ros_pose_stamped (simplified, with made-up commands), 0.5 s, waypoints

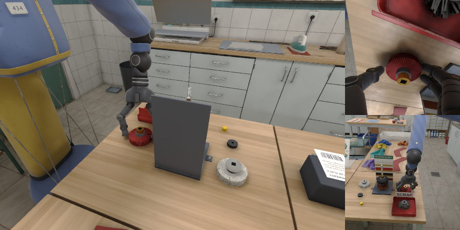R 714 -226 30, 5 -37 -93, 99 16 -1, 93, tips 0 -58 176, 15 57 178, -15 58 178. Camera 951 -726 460, -18 82 -54, 97 22 1
pose: {position: {x: 0.7137, y: -0.2256, z: 0.0300}, orientation: {x: 0.637, y: 0.747, z: -0.127, w: 0.141}}
gripper: {position: 0.0929}
thumb: {thumb_x: 0.0000, thumb_y: -0.0581, thumb_z: 0.1765}
index: {index_x: 0.0152, index_y: 0.0571, index_z: 0.1778}
middle: {middle_x: -0.0152, middle_y: 0.0575, middle_z: 0.1781}

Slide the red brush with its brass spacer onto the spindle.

pose: {position: {x: 0.7146, y: -0.2247, z: 0.0290}, orientation: {x: 0.637, y: 0.747, z: -0.125, w: 0.141}}
gripper: {position: 0.0683}
thumb: {thumb_x: 0.0000, thumb_y: -0.0447, thumb_z: 0.1761}
index: {index_x: 0.0152, index_y: 0.0435, index_z: 0.1773}
middle: {middle_x: -0.0152, middle_y: 0.0443, middle_z: 0.1776}
